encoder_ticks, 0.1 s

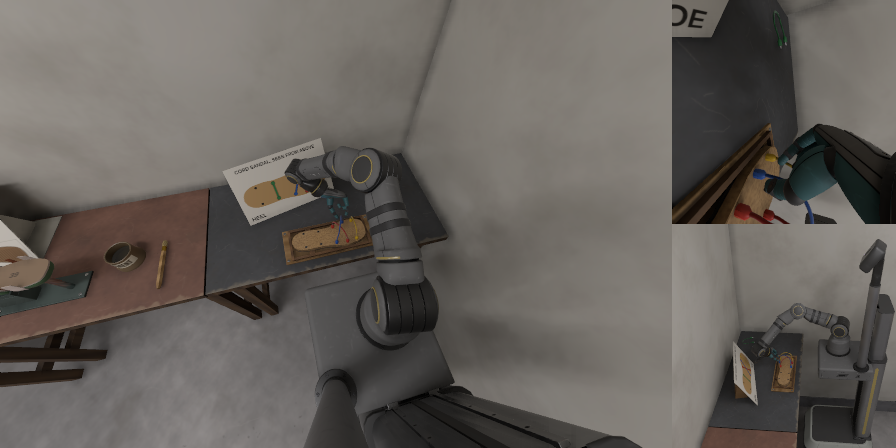R joints 9 66 40 78 121 -104 -62, 427 17 67, -59 -9 -80, 9 -100 4, 13, tips 13 22 104, 13 57 105, 5 37 60. Torso joints 564. Base. Camera 6 143 740, 49 -12 -86, -24 -97 0
2155,2794,2498,2940,3420,869,1342,13,13,22,104,13,57,105,5,37,60,564,0,0,2048

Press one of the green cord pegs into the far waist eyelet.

2193,2744,2498,2958,3377,924,1323,15,13,21,104,13,59,105,5,37,61,564,0,0,2048
